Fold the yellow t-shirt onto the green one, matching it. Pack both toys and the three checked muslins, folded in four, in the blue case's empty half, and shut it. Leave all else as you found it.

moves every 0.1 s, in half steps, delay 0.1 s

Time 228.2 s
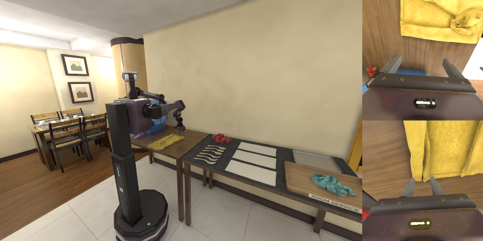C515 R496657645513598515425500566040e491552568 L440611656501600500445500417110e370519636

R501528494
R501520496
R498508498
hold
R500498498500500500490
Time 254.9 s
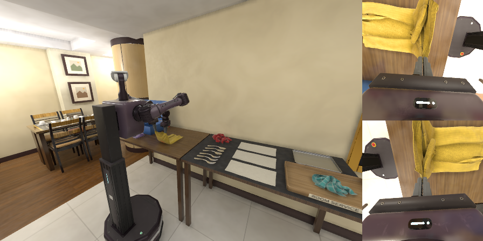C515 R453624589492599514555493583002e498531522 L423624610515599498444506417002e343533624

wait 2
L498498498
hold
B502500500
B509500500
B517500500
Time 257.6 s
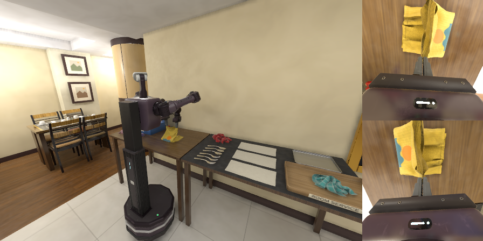C515 R481624629492599513555494583002e526531562 L451624650515599498444507417002e371533665

hold
hold
hold
R507514509494500503500 L507514511494500503500
R513530520489500507500 L515530522489500507500
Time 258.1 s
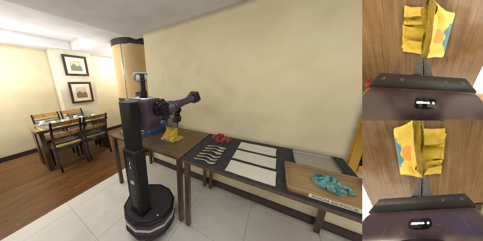C515 R481625629492599513555494583002e526532563 L451624650515599497444506417002e372534665

R517536524487500508500 L519536527487500508500
R519536525487500508500 L517536526487500508500
R517532523489500509500 L517534524489500509500
R513530520489500509500 L515532522489498509500
R515532520489502509500 L515532522487498508500
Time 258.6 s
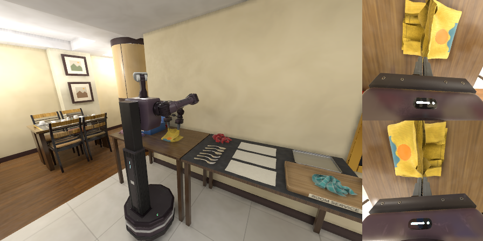C515 R486634636483599500555509583002e522538572 L457635658507599485445491417002e383540664

R515534522489502509500 L515532524487500508500
R513538520487500506500 L515536522489500509500
R512542516487500506500 L512542518489500509500
R510542514489500509500 L510544514489500507500
R511544512489500509500 L510544514489500507500
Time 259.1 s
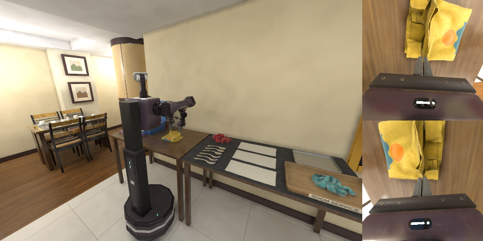C515 R490646642475596488554524581002e514546583 L461646665498596473446476419002e398548661

R510544514487500506500 L508544513489500509500
R510538514489500507500 L508538513489500509500
R505520507 L507522507
R500504500
R497498495500500500500
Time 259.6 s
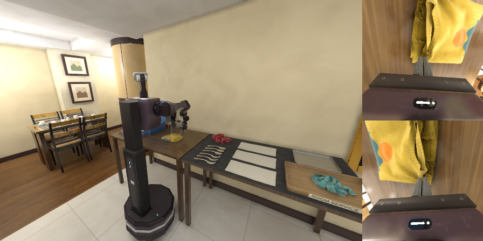C515 R493655646470593480552534578002e504554591 L464655668493593464448466422002e411556653

hold
hold
hold
hold
R499498494 L495498495
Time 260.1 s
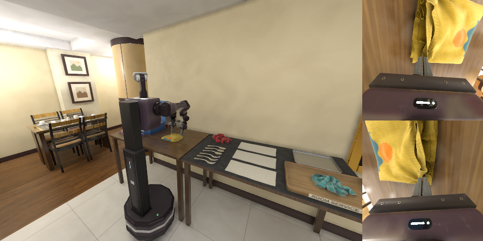C515 R493655646470593480552534578002e504554591 L464655668493593465448466422002e411556653

R499498492
L495498495
L495500495498500500500
hold
L497498495
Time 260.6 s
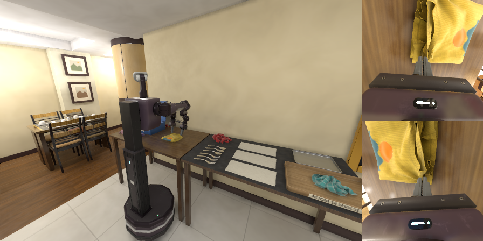C515 R493655645470593480552534578002e504554591 L463655668493593464448466422002e411556654

R499500496 L499498496
R502504500 L500504500
R505508505 L501508504
R507508505 L503508506
R507506505 L505508507
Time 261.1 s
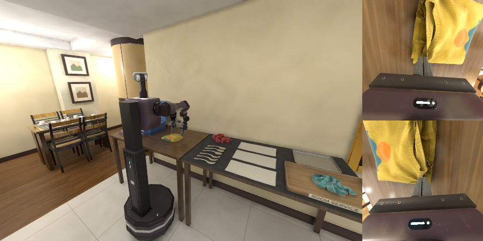C515 R494656647470593480552534578002e501556593 L464656669493593464448465422002e414558651

R507508505 L503508505
R504508503 L504506503
R500502500 L500502502
hold
hold
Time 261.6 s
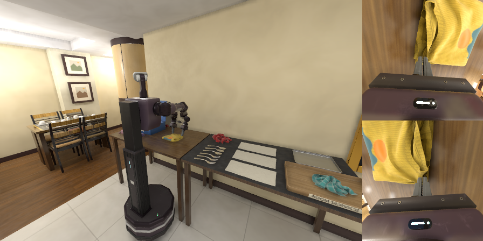C515 R496658649470593480552534578002e498558594 L466658671493593464448466422002e418561648

hold
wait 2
L495498493
R497498494
L495498495
hold
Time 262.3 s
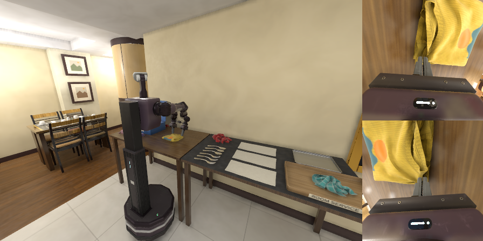C515 R495658649470593480552534578002e498558594 L466658671493593464448466422002e417561648

L495498495
R499498494500500500510 L495498495500500500510
R499500494500500500506 L495498495502500500506
L495500493
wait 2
R497498494
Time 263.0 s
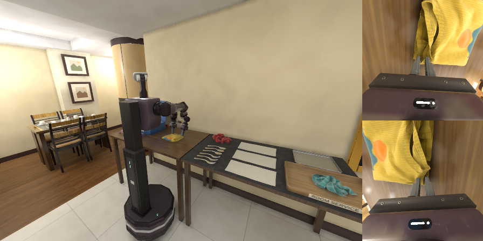C515 R496658648470593480552534578012e499558594 L466659671493593464448466422007e417561648

L495498493500500500507
R497498494500500500510
hold
R497498495500500500507
hold
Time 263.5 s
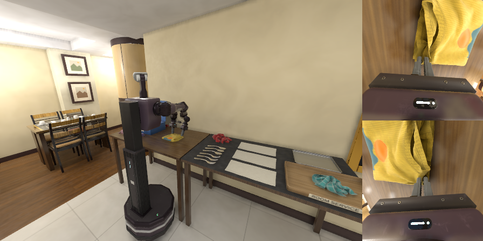C515 R495658648470593480552534578006e499558594 L466659671493593464448466422014e417561649

hold
hold
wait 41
R499498494500500500507 L495498495500500500506
R499500494
hold
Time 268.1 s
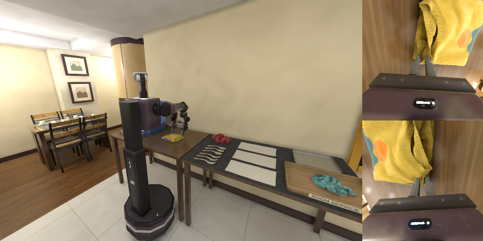C515 R495658648470593479552534578013e499558594 L465659671493593464448466422014e417561649

hold
hold
hold
L497498495500500500503
R500494500502500498500 L498496500502500498500
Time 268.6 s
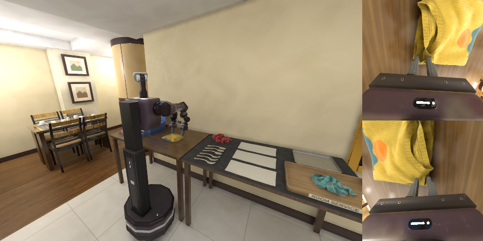C515 R495659648470593479552534578020e499558594 L466659671493593464448466422023e417561648

R503492505505500497505 L501492504
R505490505 L501490506505498497500
R504484503505500497505 L500486502505498497507
R499466496507500495500 L492466499506500497500
R496448485509502495505 L489446492509500495505e450450540
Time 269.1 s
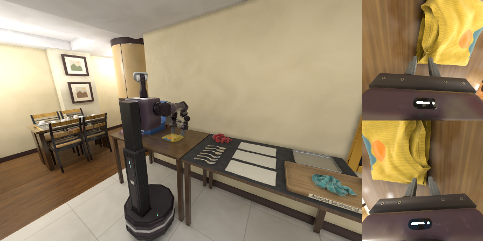C515 R497655650472595483553530580030e503554592 L467656673495594467447469421030e413557652

R496438483509500495500e547450468 L487438488509500493500e442446539
R494438485509500493505e532450472 L488438486509500493505
R494440487509500493500 L489440488509500493500
R496442487509500495505 L489442492509500493505
R498444488509500495500 L489442490509500495500
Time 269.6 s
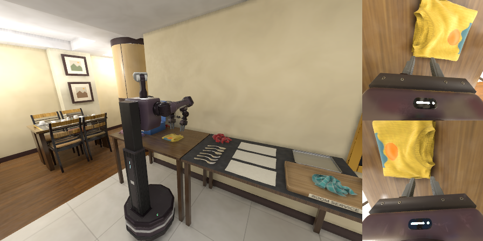C515 R495639647478597492554519582045e515541581 L464640671501597476446481418045e396543661

R497448490509500495500 L491448491509500495500
R497470492 L495470493
hold
hold
hold
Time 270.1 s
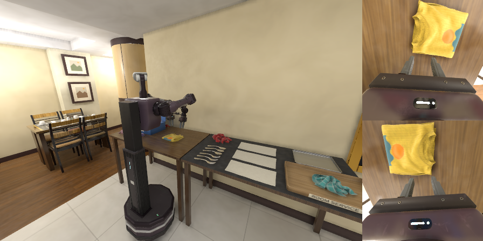C515 R495631646481598497555514582045e518537577 L463631670504598481445486417045e391539662

hold
hold
L498498498
L500498498
hold
